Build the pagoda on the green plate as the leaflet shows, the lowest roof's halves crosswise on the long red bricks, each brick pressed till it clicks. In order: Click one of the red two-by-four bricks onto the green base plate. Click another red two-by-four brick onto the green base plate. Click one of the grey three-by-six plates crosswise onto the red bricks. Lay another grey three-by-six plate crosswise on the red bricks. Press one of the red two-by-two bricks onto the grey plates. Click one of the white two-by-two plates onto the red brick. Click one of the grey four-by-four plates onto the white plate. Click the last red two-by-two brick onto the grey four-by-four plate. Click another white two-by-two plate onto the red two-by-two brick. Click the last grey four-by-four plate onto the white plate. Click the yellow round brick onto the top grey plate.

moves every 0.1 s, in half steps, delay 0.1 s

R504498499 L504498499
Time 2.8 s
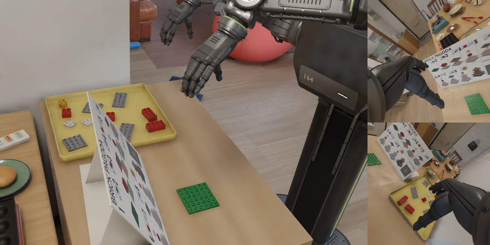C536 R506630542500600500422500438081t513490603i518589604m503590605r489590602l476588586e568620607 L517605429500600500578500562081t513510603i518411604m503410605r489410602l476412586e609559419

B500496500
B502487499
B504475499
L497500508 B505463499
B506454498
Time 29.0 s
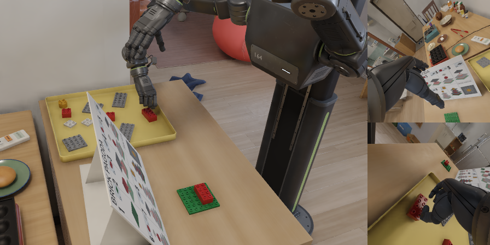C536 R483696538500600500551500414012t514522590i514557591m505537562r492534556l482533550e499617614 L484605462500600500579500561081t513510603i518411604m503410605r489410602l476412586e575558451

hold
R504514500
R504530500
R504536500
R504534499e490508485
R504524499
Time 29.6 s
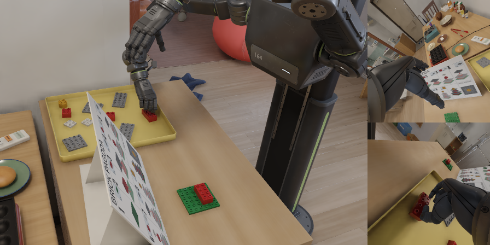C536 R483700538500600500551500414012t514522590i514557591m505537562r492534556l482533550e499619613 L484605462500600500579500561081t513510603i518411604m503410605r489410602l476412586e575558451

R502518499
hold
hold
Ri500500501
Rt500502500i500498500
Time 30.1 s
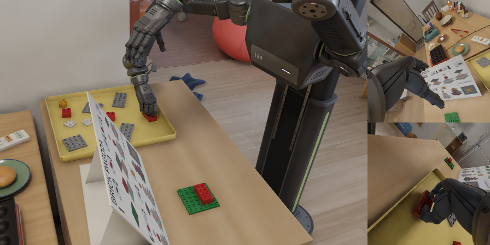C536 R483703538500600500551500414012t515522590i514556591m505537562r492534556l482533550e498620612 L484605462500600500579500561081t513510603i518411604m503410605r489410602l476412586e575559451

Rt500504500i500496500
Ri501495500
Rt500499500
R504500499498498501500i500499500
Rt500501499i500498499m500500499r500500499
Rm500500497r500500497l501500498
